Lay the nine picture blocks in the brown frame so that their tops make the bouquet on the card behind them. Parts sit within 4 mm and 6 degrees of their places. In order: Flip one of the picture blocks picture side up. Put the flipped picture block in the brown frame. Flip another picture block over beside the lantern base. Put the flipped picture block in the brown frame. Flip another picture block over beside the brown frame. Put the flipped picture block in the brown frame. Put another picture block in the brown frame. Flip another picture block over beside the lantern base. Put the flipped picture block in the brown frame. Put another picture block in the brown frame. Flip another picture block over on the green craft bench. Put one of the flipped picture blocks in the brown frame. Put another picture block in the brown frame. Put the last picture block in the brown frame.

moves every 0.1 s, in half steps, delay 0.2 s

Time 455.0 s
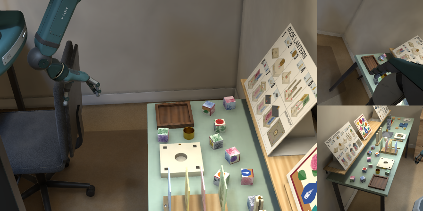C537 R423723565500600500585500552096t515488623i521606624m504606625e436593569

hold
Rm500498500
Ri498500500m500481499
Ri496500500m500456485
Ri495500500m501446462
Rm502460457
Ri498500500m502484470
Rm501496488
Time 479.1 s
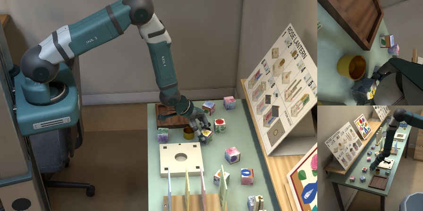C537 R535772565544579457546521586023t515519624i515571626m506544568e480637556

R496504499489484480500
hold
R500500500499498496500
R500500500500500498500
hold
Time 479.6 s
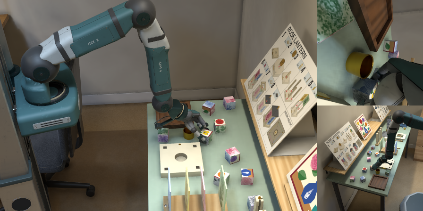C537 R534773565560568458539522590023t514519624i515572626m506544568e481641557

hold
Ri500497499
Rt500501500i500499500
Rt500499500i500501500
Rt500497500i500503500
Rt500495500i500505500
Rt500495500i500506500m500500503
Rt500499500i500504500m500500504
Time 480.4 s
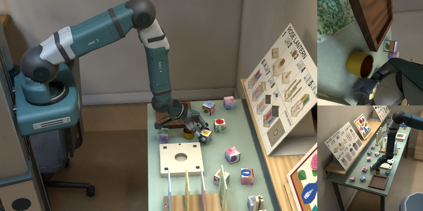C537 R534773565560568458539521590026t514518624i515573626m506544568e481641557

Rt501501500m500500504
R500496500m500500503
R500484500
R500468500502502500500
R502458500513514503500i500499500
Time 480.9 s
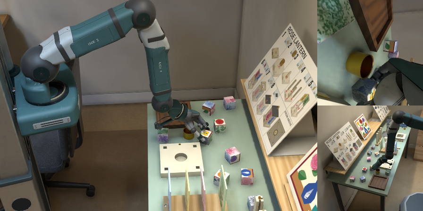C537 R534772565560568458539521590031t515515624i515579626m506543573e481641557

R504458499527528508500
R503470497542542510500
R505484495552552512500
R505494495554556511500
R505496495556556511500
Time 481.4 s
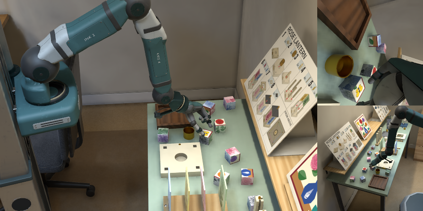C537 R534763565549578461555507583030t515515624i515578626m506543574e477632555

R504496493558556511500
R502496493558556511500
R502498491558556511500
R502500489558556511500
R500502490558556509500
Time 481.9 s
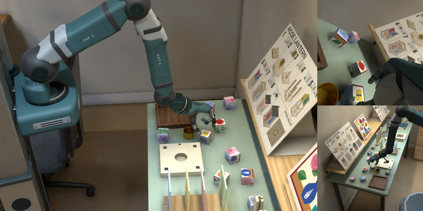C537 R534763565525596490590481539030t515515624i515578626m506543574e478631551

R498504490558554509500
R498506490560554508500
R498508492559554506500
R498514492553548506500
R496522493545538506500
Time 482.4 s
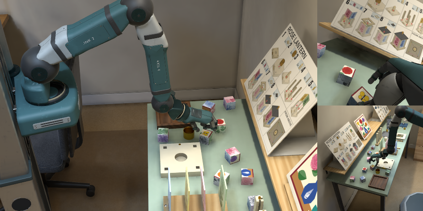C537 R534763564523590536595487472030t515515624i515578626m506543574e481635548

R499526496525522502500
R500524498
R500516498
R500504498500500500500
hold
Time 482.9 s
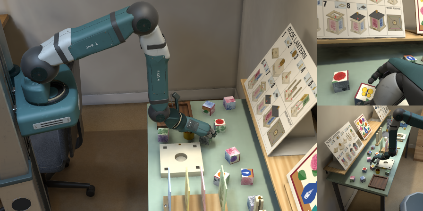C537 R534768564531579553586500449030t515515624i515578626m506543574e483641547

hold
Rt500505500i500494500
hold
Rt500505500i500494500
Rt500504500i500494500
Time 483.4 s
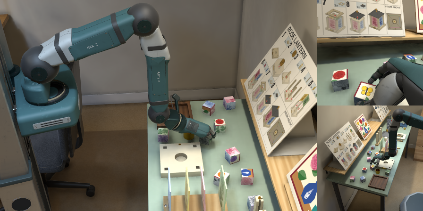C537 R534769564531579553586500449026t515518625i515575626m506543574e483641547

Rt500501500i500498500
Rt500503499i500495499m500500499
R500500500498498500500i501496499m500500497
R500500502491492504500t501506499i501494499
R503500503482486511500t500506499m500500497
R505498505474476512500m500500497
R505498505468472514500
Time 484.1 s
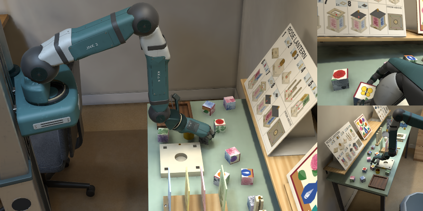C537 R534769564529581551587499451023t515520624i515571626m506543571e483641547

R505498503474474511500
R503498503481482507500
R500500502491490504500
R500498502
R500484502
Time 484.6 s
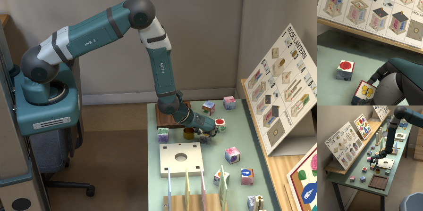C537 R534769564511593535596499471022t515520624i515571626m506543568e481635548

R498468509500498500500
R489456540502494500500
R479450575504488499500
R470454598504484499500
R462462608506482499500
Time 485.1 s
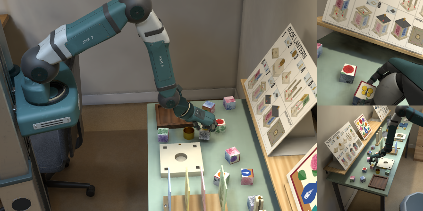C537 R533763568509593535597500474022t515520624i515571626m506543568e478630549

R455470612506480499500
R450476615506480501500
R444486610508480500500
R444500598506482501500
R459526570504488501500
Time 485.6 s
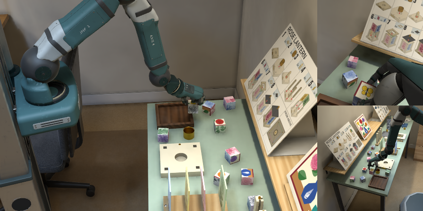C537 R523753596504591540600500492022t515520624i515571626m506543568e469622563

R478548538504494499500
R492546516
R495532505
R498514500500500500500
hold
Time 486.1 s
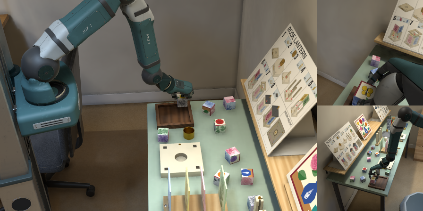C537 R514760611500590544600500501022t515520624i515571626m506543568e468629574

R500500500
hold
Rt501505500
R500508502
R501518504500498500500
R503520505
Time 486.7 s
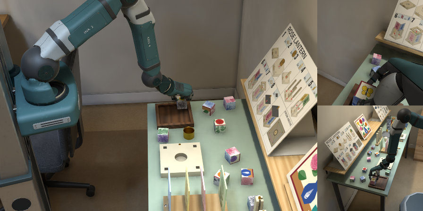C537 R514762611499590544600500501022t515520624i515571626m506543568e469631574

R506516507
R505512505
R502508501
R502504501
R500504500
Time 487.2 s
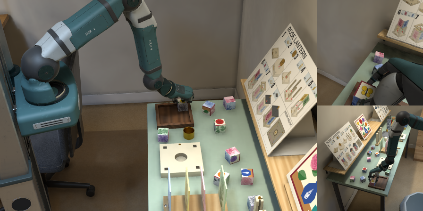C537 R515767612499590544600500502022t515520625i515571626m506543568e470635576

hold
R500502500
hold
hold
Rt501504499i500496499
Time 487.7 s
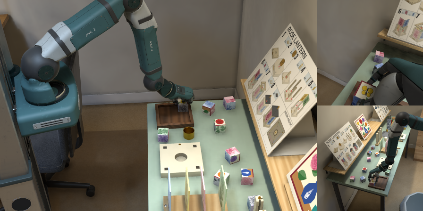C537 R515768613499590544600500502023t515520625i515572626m506543568e471636576

Rt500501500i500499500
Rt500499500i500501500
Rt500497500i500503500
Rt500495500i500505500
Rt500491500i500510500m500500503
Rt500494500i500508500m500500504
Ri500504500m500500504
Rm500500503
hold
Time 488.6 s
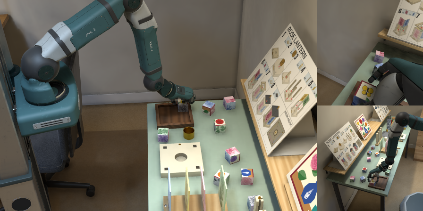C537 R515768613499590544600500502036t515512625i515582626m506543572e471636576

R500496500
R500484500
R501468496t500501500
R504450481495498497500
R511444460490496494500
R536458436484498494500
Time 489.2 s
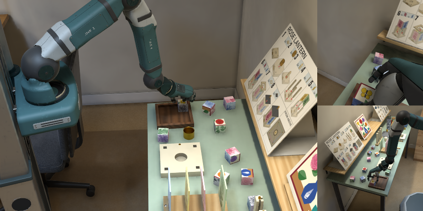C537 R515764612499590544600500502036t515511625i515582626m506543574e469633575

R562478417480500493500
R574490406478500493500
R572494400478500493500
R567496395478500493500
R564498392478500495500
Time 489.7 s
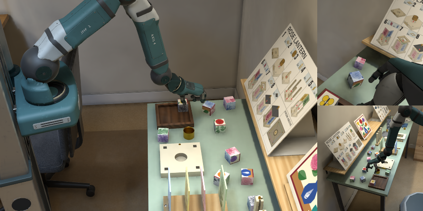C537 R527755594504595530600494504036t515512625i515582626m506543574e470624563

R559500389479500497500
R555500386479500497500
R548500385479500497500
R546502384481502498500
R541504381481502498500
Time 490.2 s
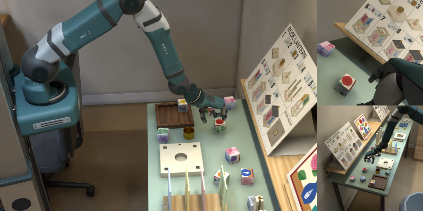C537 R543755565508599510599491506036t515512625i515582626m506543574e475625548

R537504380480500501500
R530504379480500501500
R526506376480500501500
R521508375480500503500
R519508376483500504500
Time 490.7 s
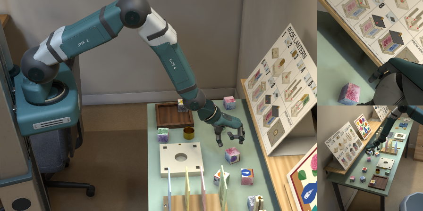C537 R554756533508599492599492507036t515512625i515582626m506543574e478629533

R515510377483500504500
R513512377483500504500
R514514388484500504500
R513518402486500503500
R517516434490498502500
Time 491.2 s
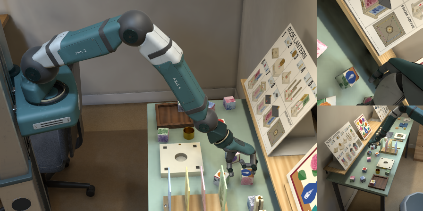C537 R559758500505597475600497508036t515512625i515582626m506543574e480635518

R520512464
R513506485
hold
hold
hold
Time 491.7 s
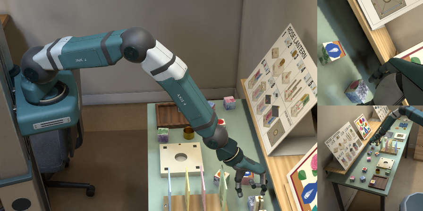C537 R564762484503595469600500509036t515512625i515582626m506543574e481642511

R508514500
R516530500500498500500
R516536500
R513532501
R507526502
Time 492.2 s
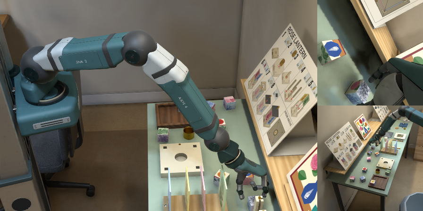C537 R565765484503595469600500509036t515512625i515582626m506543574e482646511

R502520501
hold
hold
hold
Rt500505500i500495500
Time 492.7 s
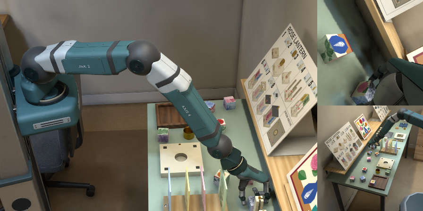C537 R567772484503595469600500510036t515512625i515582626m506543574e484652511

hold
Ri500495500
Rt500504500i500494500
Rt500504500i500494500
Rt500504500i500494500
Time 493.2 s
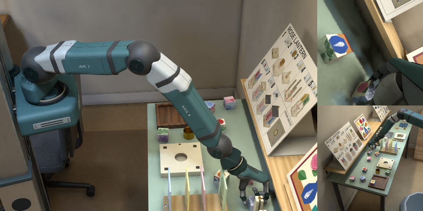C537 R567771484503595469600500510028t515516625i515576626m506543574e484652511

Rt500505500i500493500
Rt500502499i500497499
Rt500504499i500495499m500500498
Ri501496499m500500497
R498494500t500506499i501494499m500500497
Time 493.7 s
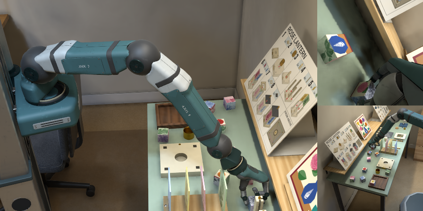C537 R567771484503595469600500510023t515519624i515571626m506543574e484652511

R492480502m500500497
R482464519500498500500
R469450551500492500500
R464450581500488500500
R469460602500484500500
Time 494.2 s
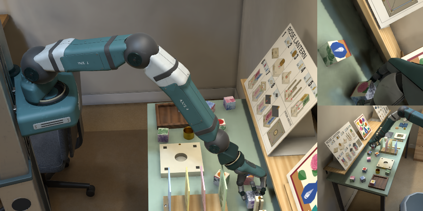C537 R564766487504595469599500511022t515520624i515571626m507543569e483647512

R473474616500480500500
R472484622500478502500
R470490623500478502500
R468494623500478500500
R464500624500478500500
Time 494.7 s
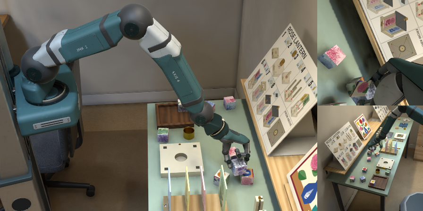C537 R556758516509595469596500528022t515520624i515571626m507543569e479632525

R462506624500478502500
R463514618500478502500
R466522607500480500500
R475530591500482500500
R488534569500488500500
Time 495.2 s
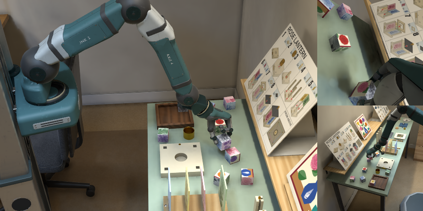C537 R546759548515595472588500548022t515520624i515571626m507543569e478628541

R501536545502492500500
R512532524
R514522509505506503500
R508512500514520509500
R505504497524534513500
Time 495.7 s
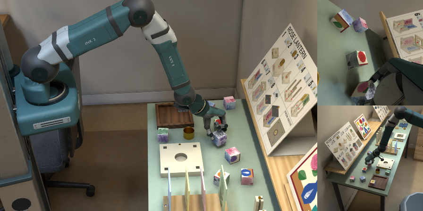C537 R546768561517595474584500554022t515520624i515571626m507543569e480635549

R507498494532544513500
R506496492535550510500
R506494490537552508500
R503494489536552506500
R502496489537552501500t501505500i500494499m500500499
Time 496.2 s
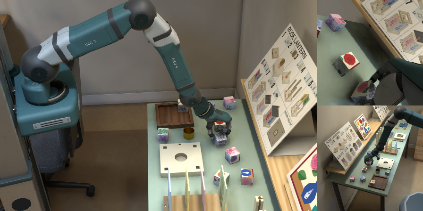C537 R547769560502600496598499520022t515520624i515571626m507543569e481637547

R498500490538550497500
R495502489537550493500
R495504489538548489500
R495508489542546486500
R493508487532534486500
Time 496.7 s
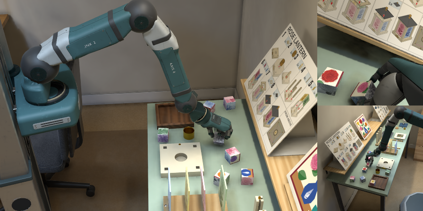C537 R547768559510595530596499472023t515519625i515570626m507543568e482637545

R492508485515518492500
R492506485
R492508483498502500500
R492510483497500503500
R492512485
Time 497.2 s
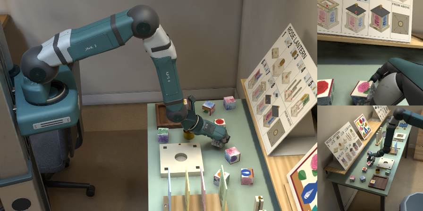C537 R546770556525586544588499452023t516519625i515570626m507543568e484641542

R493510489493494504500
R499504496483486508500
R502500500483484508500
hold
hold
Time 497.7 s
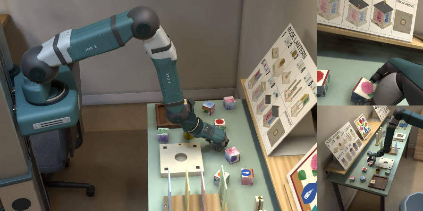C537 R544772553518591538591499458023t516519625i515570626m507543568e484641541

hold
Rt499503500i500497500
Rt501500500i500499500
Rt500498500i500502500
Rt500496500i500504500
Rt499490500i500512500m500500502
Rt499493500m500500504
Rt499497499i500506499m500500504
Rm500500503
